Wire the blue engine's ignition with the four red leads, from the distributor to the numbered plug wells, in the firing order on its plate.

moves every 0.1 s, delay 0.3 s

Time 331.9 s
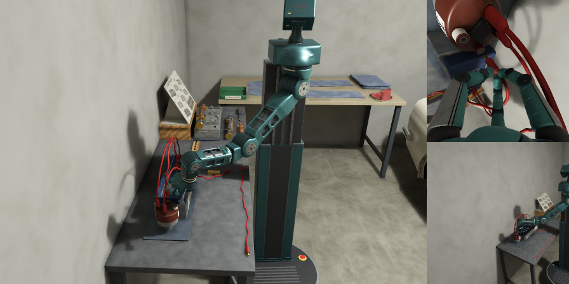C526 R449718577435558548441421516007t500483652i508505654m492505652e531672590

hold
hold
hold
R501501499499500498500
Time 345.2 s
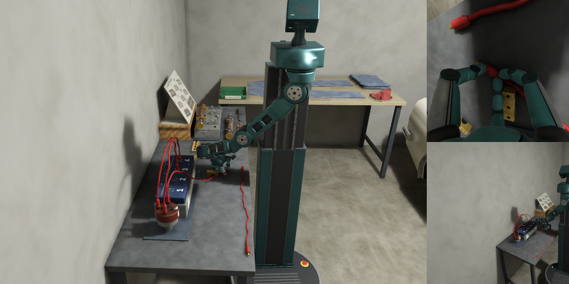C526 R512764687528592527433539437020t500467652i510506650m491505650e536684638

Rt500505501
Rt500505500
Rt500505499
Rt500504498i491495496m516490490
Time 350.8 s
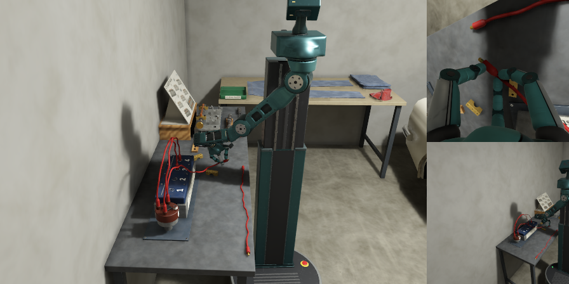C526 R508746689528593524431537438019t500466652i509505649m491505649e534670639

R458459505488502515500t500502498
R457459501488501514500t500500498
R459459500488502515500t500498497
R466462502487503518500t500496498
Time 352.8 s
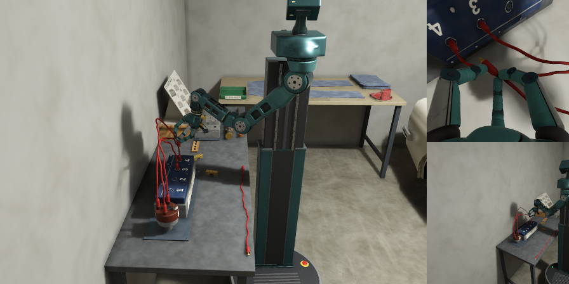C526 R452699658436570467447429454019t500468651i509505649m491505649e535670642

R501523460499498495500t500507500
R501518469500498496500
R502513478500498497500t500506499
R502508487500499498500t500509498
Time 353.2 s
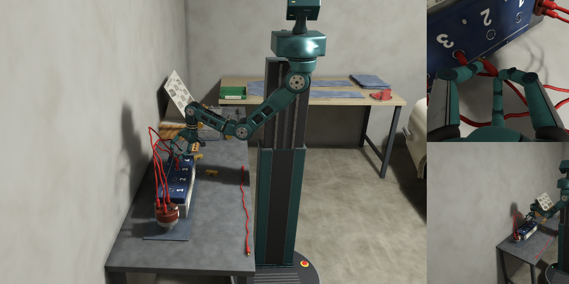C526 R450711637443573462443432454022t500462653i509505649m491505649e534673632

Rt500510497
hold
Rt500501499
Rt500495501
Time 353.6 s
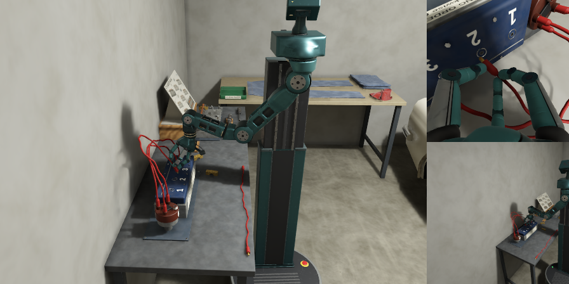C526 R450717626447575460441434453018t500469652i509505649m491505649e534674627

Rt500489503
Rt500485503
Rt500486503
Rt500511502
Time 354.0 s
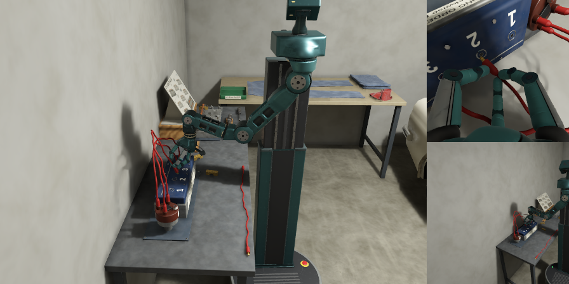C526 R451717626448575460441434453015t500473650i509505649m491505649e534674627

Rt500522500
R500500499t500524498
Rt500527494
Rt500528490
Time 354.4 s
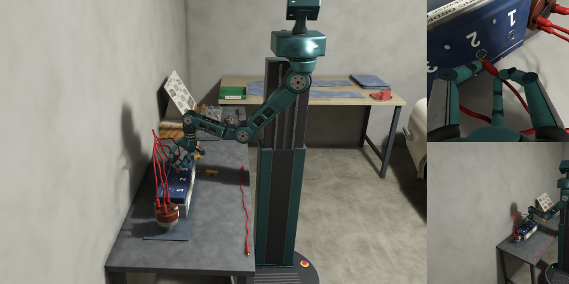C526 R451717626448575460441434453024t500460655i509505649m491505649e534674627

Rt500528488i480488484
hold
Rt500509493
Rt500501495
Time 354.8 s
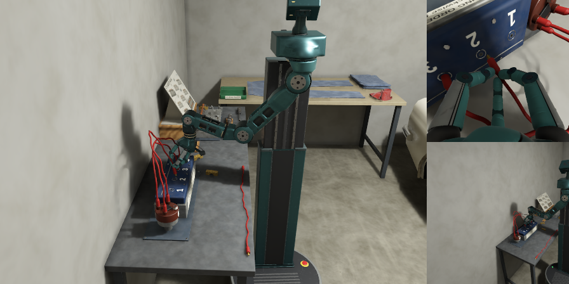C526 R450717626448575460441434453004t500489652i509505649m492505648e534674627

Rt500493497
Rt500485499
Rt500484503
Rt500494505
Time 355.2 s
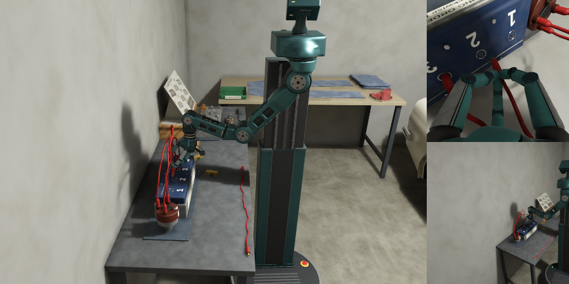C526 R451717626448575460441434453000t500493649i510506649m493504647e534674627

Rt500502504
Rt500506502
hold
hold
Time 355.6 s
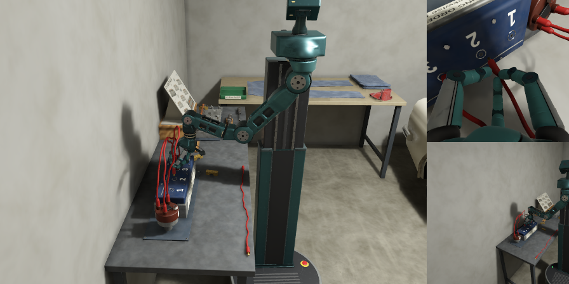C526 R451717626448575460441434453010t500478651i509505649m493504647e534674627

hold
hold
Rt500501500
Rt500502499
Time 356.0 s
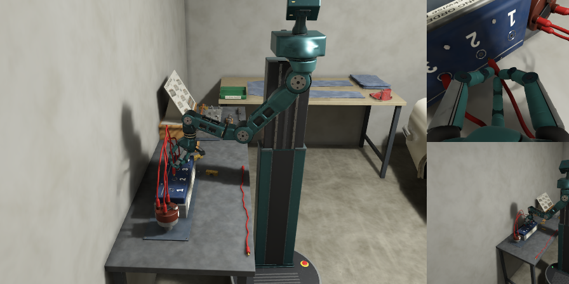C526 R451717626448575460441434453006t500483653i509505649m493504647e534674627

hold
Rt500503499
Rt500502499
hold
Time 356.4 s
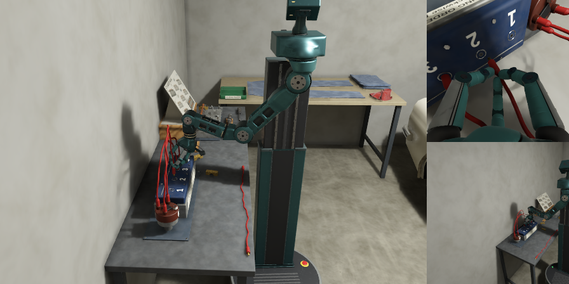C526 R451717626448575460441434453006t500484653i509505649m493504647e534674627

Rt500500499
Rt500499500
Rt500497501
Rt500497502
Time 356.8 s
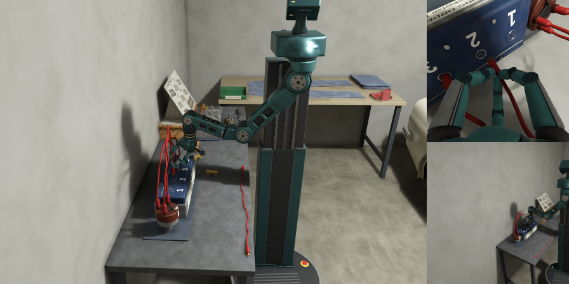C526 R451717626448575460441434453005t500486652i509505649m494504647e534674627

R500500500
R500503500504500500500t500500501
R500505500508500499500t500501500
R501507500510500499500
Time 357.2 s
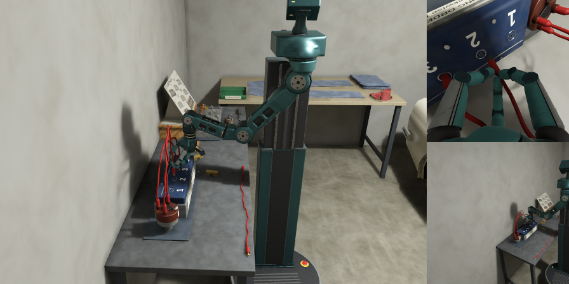C526 R451717626448575460441434453006t500484652i509505649m494504647e534674627

R501506500509500500500t500501499
R501507500t500502498
R500507500502500500500t500503498
R500508501t500503498
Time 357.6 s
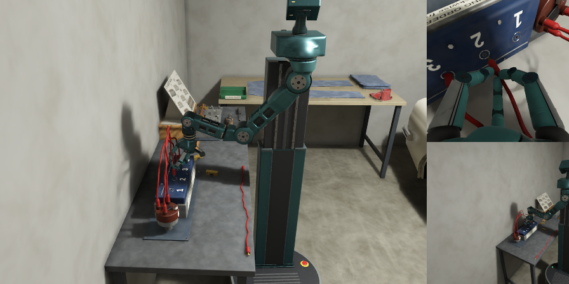C526 R451719626449579467441439447007t500483653i509505649m494504647e534674625

R500508500t500501500
R500510500t500499501
R500512499t500498502
R501514500t500497503
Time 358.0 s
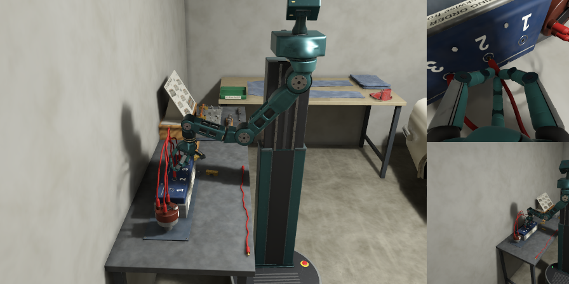C526 R451722627449581471440442444005t500485651i509505649m494504647e534675624

R501515500t500497502
R501517500
R499518499t500500499m516491489
Rt500502497m518489486
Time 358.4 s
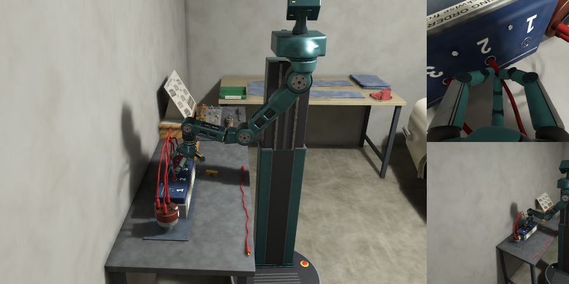C526 R450725626448580471441441444006t500484653i509505648m494504646e535675624

R501515500t500504496
R501509500t500505496
R501503500t500505497
R501499500t500505499
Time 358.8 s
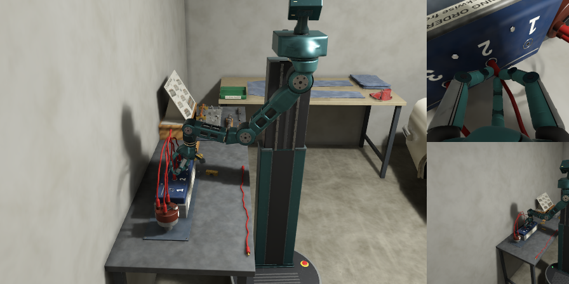C526 R450726626447579470442440445007t500482653i509505648m494504646e535675624

R502496500t500503501
R501496501t500496504
R501497500t500493505
Rt500491505
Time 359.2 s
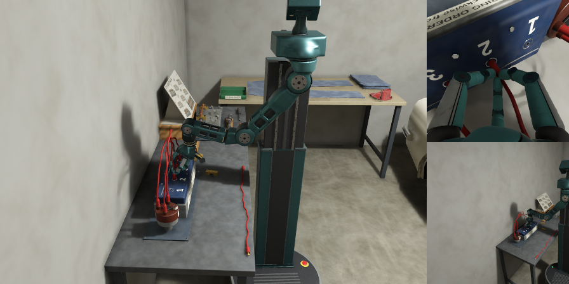C526 R450726626448580470441442445004t500487650i509505648m494504646e535675624

Rt500492503
Rt500483500i503502503m494503505
Rt500489497i508505504m489506506
Rt500494497
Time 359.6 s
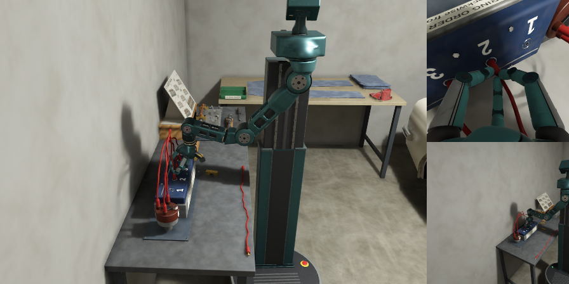C526 R451725626449581471440442445008t500481655i509505648m494504646e535675624

Rt500501498
R500501500t500502499
hold
hold
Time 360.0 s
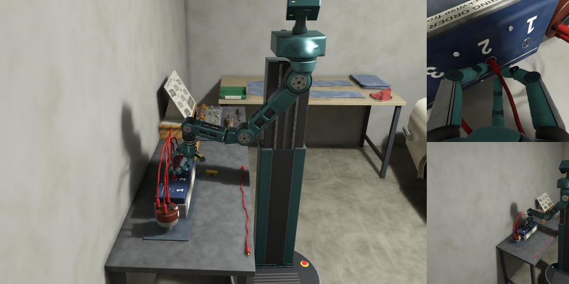C526 R451725627449581471441442445027t500468654i515509652m486508651e535675624

Rt500501500
hold
hold
hold
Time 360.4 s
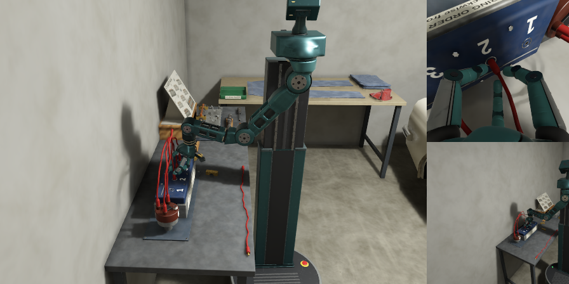C526 R451725627449581471440442444029t500470653i517510652m483510652e535675624

R510495504499501501500
R520489507499503502500
R531484504496507506500
R538482497493511509500
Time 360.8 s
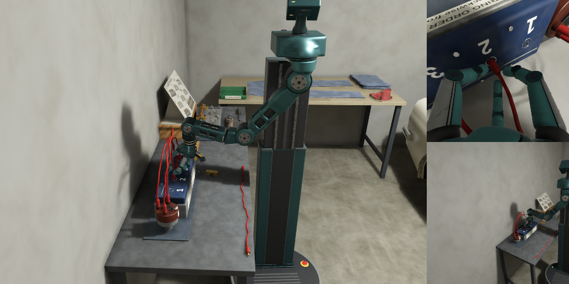C526 R451725627449581471440442444029t500471653i517510652m483510652e535675624

R543487487490515510500
R542493477488518509500
R538504469486520505500
R532514466484521500500
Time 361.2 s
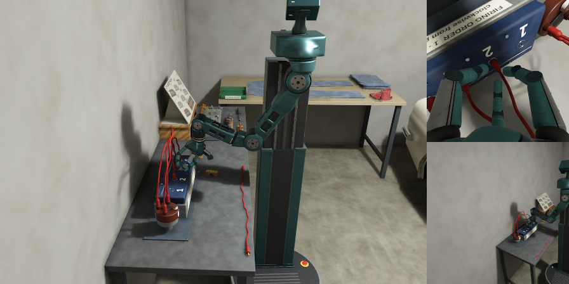C526 R461719627440575472440435453029t500471653i517510652m483510652e548683623

R527521465484520494500
R524523465485519490500
R524521465486519487500
R525518466486518486500
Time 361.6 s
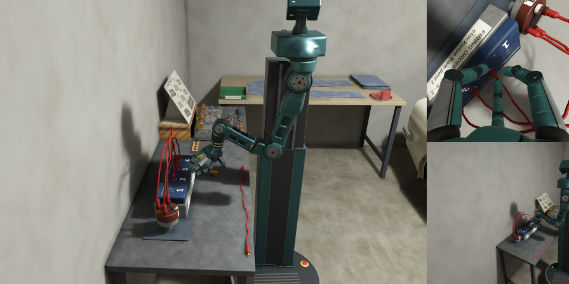C526 R476719616428565478437424483029t500471653i517510652m483510652e568691618

R526515467486518485500
R526514467486517484500
R526514467486517484500
R525515467486517484500
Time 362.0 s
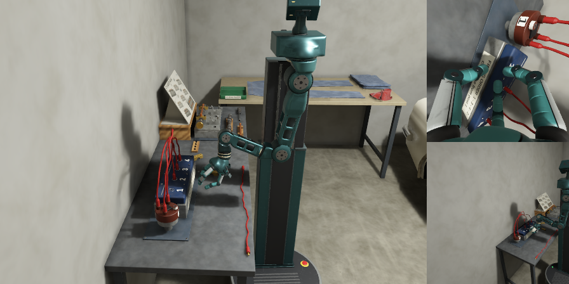C526 R486728601433572483426435517029t500471653i517510652m483510652e575693615

R525515468486518484500
R525515468486518483500
R526514468487518483500
R525512468488518483500
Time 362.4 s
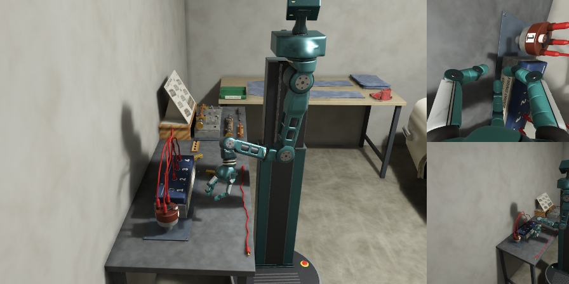C526 R496734587445582482422458547029t500471653i517510652m483510652e578693614

R525509468489518483500
R526507469488518482500
R526508470488517481500
R525509472488517481500
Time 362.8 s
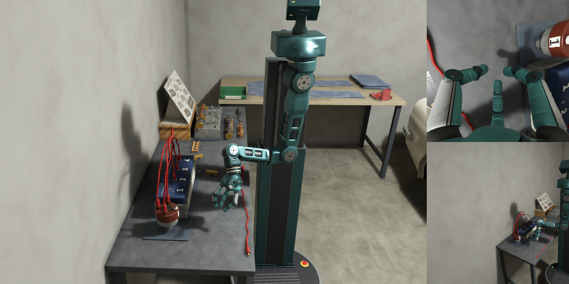C526 R508740572462590478433490574029t500471653i517510652m483510652e582693614

R525510472489517481500
R525512472489517481500
R524514473490517482500
R523516475491516483500
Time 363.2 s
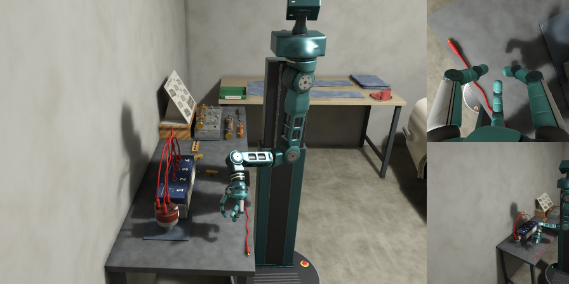C526 R517743560477593471451515586029t500471653i517510652m483510652e584694614

R520515478493514485500
R517514483494511488500
R513511487496508491500
R510508491497506494500
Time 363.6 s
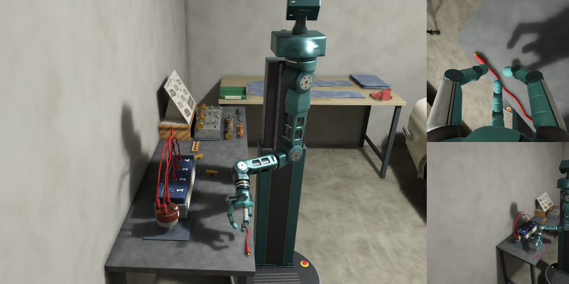C526 R527749549493592461480537591029t500471653i517510652m483510652e586694615

R505504495499504497500
hold
hold
hold
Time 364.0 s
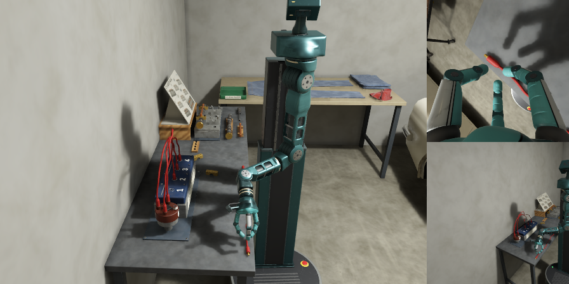C526 R533754542501590456497544590029t500471653i517510652m483510652e587694616

R500510497499500500500
R501520493498500500500
R501523493
R500518495
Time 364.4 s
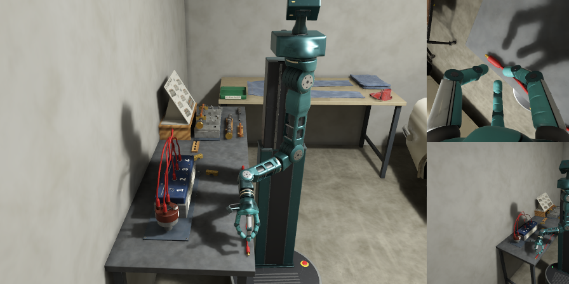C526 R533754542501590455499545590029t500471653i517510652m483510652e588694616

R500513496
R501508498
R501505500
Ri502501502m497502502
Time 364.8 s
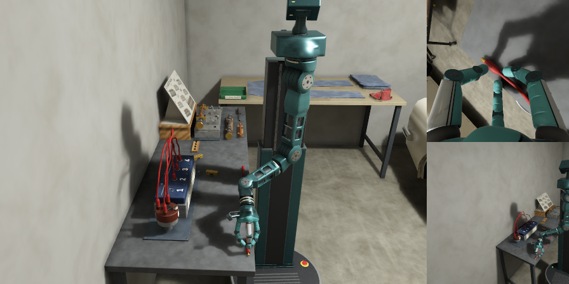C526 R533763539501589454499546589029t500471653i517510652m483510652e585694614

Ri503502504m496503503
Ri505503505m494503504
Ri491495501m508495501
Ri479488486m521488486
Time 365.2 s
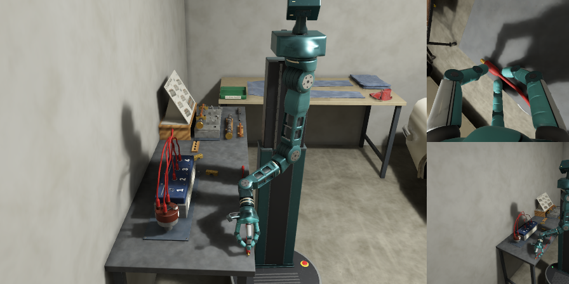C526 R533763539500589454499546589027t500471653i516509651m484509651e584694613

hold
Ri487492489m513492489
R501502500500500500500i483490488m517490488
Ri482490487
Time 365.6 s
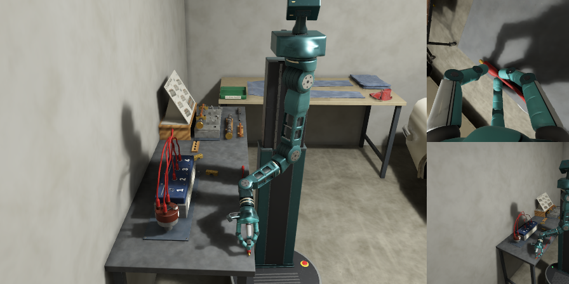C526 R533764539500589454499546589017t500471653i508505651m490506650e584694613

Rt500501499i481489486
R500501500t500502499
hold
Rt500503499i480489485
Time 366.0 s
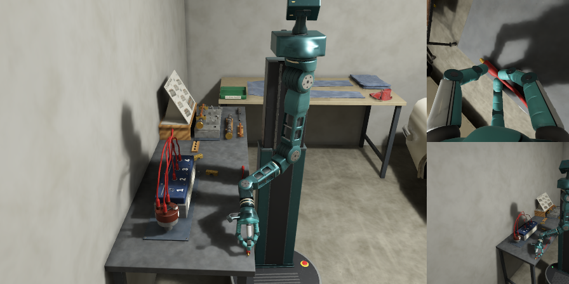C526 R533764539500588453499547588017t500470653i508505649m490506649e584694613

Rt500504499
Rt500505499
hold
R500499500t500505500
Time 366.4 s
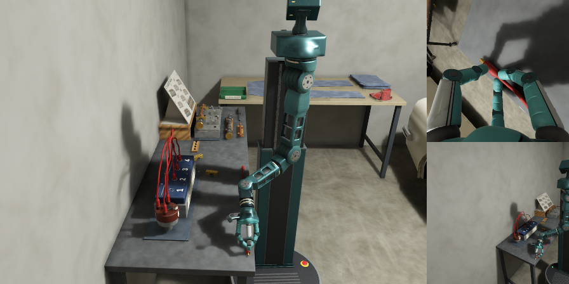C526 R533764539500589453499547589017t500471652i508505649m490506649e584694613

R497491503502500500500
R492480506503501500500
R486467510505502500500t500495501
R480460515508502500500t500492501
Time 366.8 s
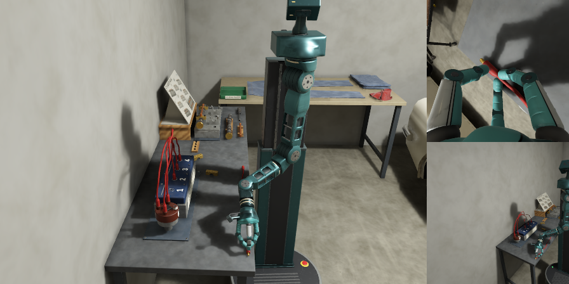C526 R533763539500589454499546589014t500474652i508505649m490506649e584694614

R473457521511503500500t500490500
R467457526514505500500t500492499i480488484
R465460529517506500500t500499499
R463462530518507501500t500504500
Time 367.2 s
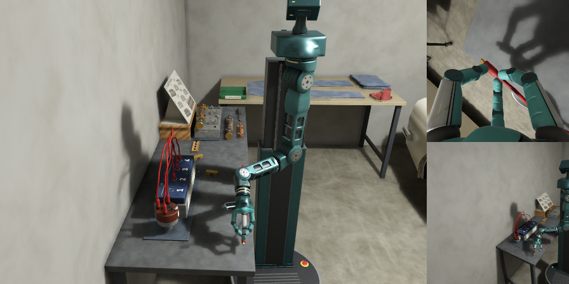C526 R527750544499592461501539592018t500469653i508505649m490506649e585694614

R464464530519508503500t500506500
R466464529519508506500t500505500
R468466527518507510500t500503500
R471469524518506515500
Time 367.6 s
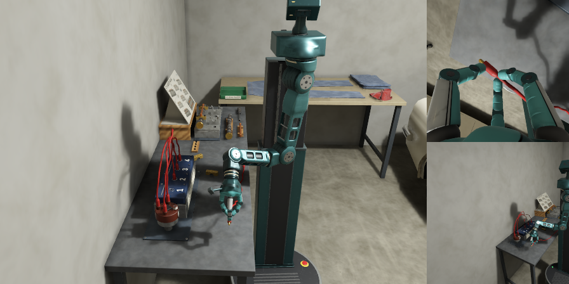C526 R513734557497599483510517598019t500467652i508505649m490506649e578693611

R473473519517503517500t500503500
R475478513517499515500t500504500
R478487505515493502500t500504500
R481495498514489488500
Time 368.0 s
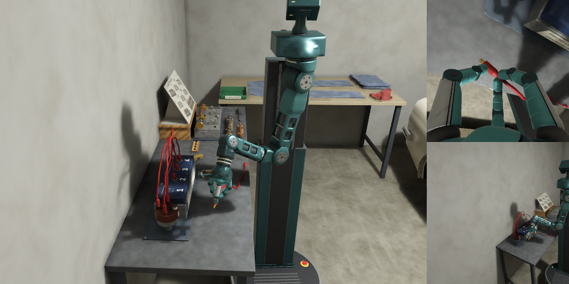C526 R500721570482598510519494598017t500470652i508505649m490506649e569691607

R478498493513486482500t500502499
R476498489514483483500t500500499
R473496487515481489500t500498498
R470494487515478495500
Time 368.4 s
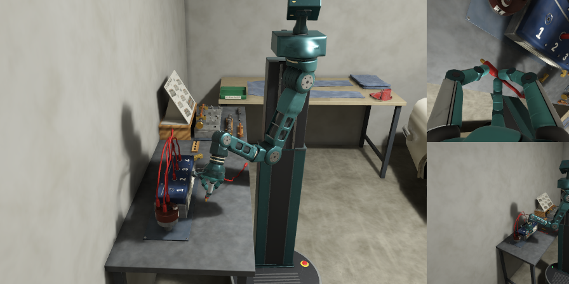C526 R492716572482594527507474596015t500473653i508505649m490506649e559687601

R467494489514477499500
R465496491514477502500t500499502
R464499494512477504500t500500503
R464501498511478504500t500500504
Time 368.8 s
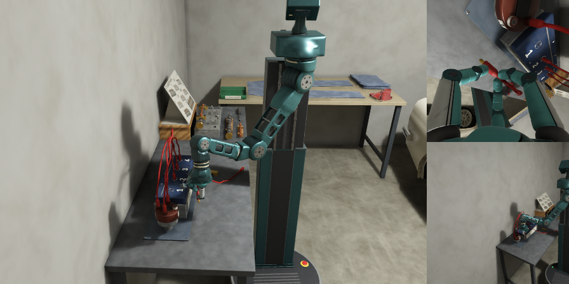C526 R480714568485590542476456586016t500471651i508505649m490506649e541676591

R468503501509481503500t500501503
R474505502508485503500t500501501
R481505502506489502500t500500498
R486504501504491502500t500499496
